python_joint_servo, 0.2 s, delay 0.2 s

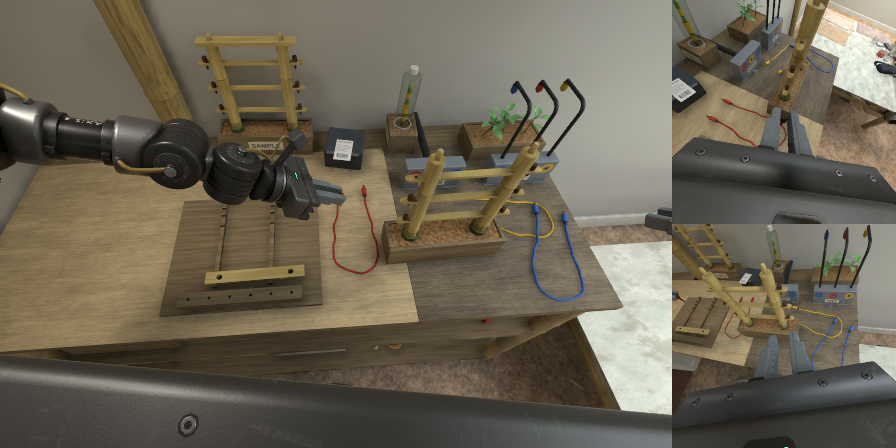R joints 73 105 -84 131 -27 0 -95, 422 -452 398, 69 38 -62, 48 -88 0, 17. L joints 82 38 -111 117 -13 -18 -98, 506 35 297, 32 -75 -58, -92 -39 0, 12. Torso joints 912. Base. Head 5 57. Camera 120 6 794, 54 4 -84, 8 -100 0
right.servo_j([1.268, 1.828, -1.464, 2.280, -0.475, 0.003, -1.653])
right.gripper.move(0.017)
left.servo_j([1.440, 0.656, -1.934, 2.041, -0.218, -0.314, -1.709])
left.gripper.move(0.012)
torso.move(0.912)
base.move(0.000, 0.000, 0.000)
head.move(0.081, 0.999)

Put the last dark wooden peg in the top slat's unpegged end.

right.servo_j([1.266, 1.828, -1.471, 2.281, -0.467, -0.001, -1.658])
left.servo_j([1.564, 0.456, -1.893, 1.810, -0.308, -0.022, -1.656])
left.gripper.move(0.000)
torso.move(0.914)
